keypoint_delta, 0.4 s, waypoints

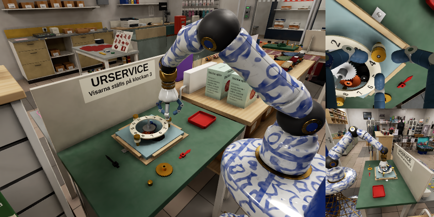R 18 460 740, 1 100 0, 77 0 -64, 41, tips 0 -28 133, 25 14 132, -24 14 132. Base. Camera 549, -1 49 87, 100 2 0

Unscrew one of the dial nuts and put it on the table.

R500521504501499508496500489t500499500i500500500m500500500 B500500500
